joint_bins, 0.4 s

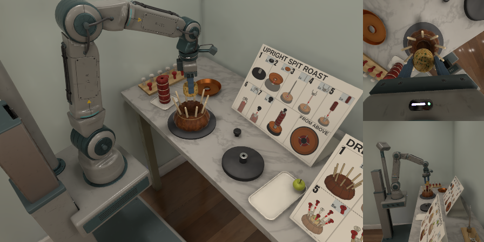R joints -4 6 -13 111 1 64 31, 462 -62 191, 0 -1 -100, -65 -76 1, 55. Torso joints 453. Base. Camera -141 -687 786, 49 56 -67, 71 -70 -7

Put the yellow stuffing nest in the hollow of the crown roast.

128 129 128 129 128 126 128 118 128 128 128 128
